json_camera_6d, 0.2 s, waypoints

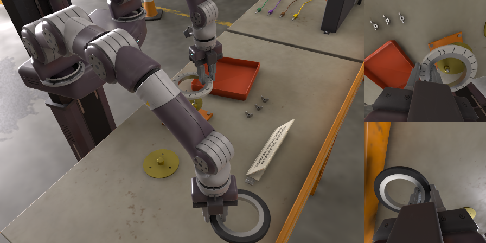R 78 220 727, 10 72 69, -100 7 7, 27. L 83 -146 1029, 10 72 69, -91 34 -23, 27. Base. Camera 750, -9 -72 -69
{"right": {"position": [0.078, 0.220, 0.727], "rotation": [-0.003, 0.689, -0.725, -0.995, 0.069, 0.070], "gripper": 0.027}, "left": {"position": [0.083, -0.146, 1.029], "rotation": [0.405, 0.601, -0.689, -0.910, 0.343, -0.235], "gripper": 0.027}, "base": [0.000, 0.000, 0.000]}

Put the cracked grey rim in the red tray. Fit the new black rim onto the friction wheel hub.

{"right": {"position": [0.065, 0.178, 0.729], "rotation": [0.125, 0.676, -0.726, -0.986, 0.163, -0.019], "gripper": 0.000}, "left": {"position": [0.113, -0.183, 1.063], "rotation": [0.416, 0.599, -0.684, -0.904, 0.353, -0.241], "gripper": 0.017}, "base": [0.000, 0.000, 0.000]}
